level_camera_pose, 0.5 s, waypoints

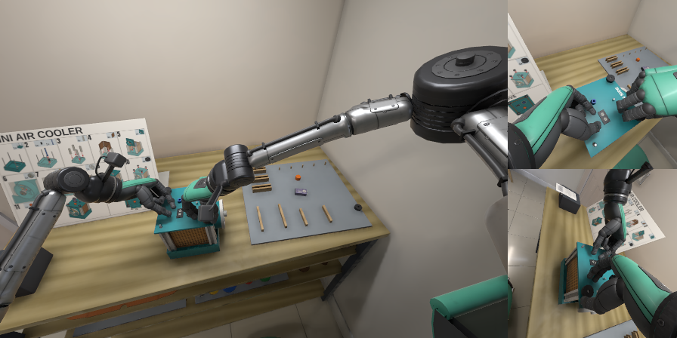R -130 444 304, 0 100 1, -94 0 33, 37, tips 16 19 125, 24 70 125, 6 70 125, -10 40 66, -22 40 59. L -226 446 328, 60 77 -22, -4 -25 -97, 6, tips 15 -32 124, 15 -61 125, 6 -44 74, -10 -40 66, -22 -39 59. Base. Head -14 41. Camera 613, 0 67 74, 100 0 0
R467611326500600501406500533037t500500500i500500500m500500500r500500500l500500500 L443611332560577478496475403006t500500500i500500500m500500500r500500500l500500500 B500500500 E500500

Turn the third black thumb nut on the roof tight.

R464612325499600501406499533020t501510499l501500499 L443616332559577475496472404022i492467500m499500500r500500498l501500500
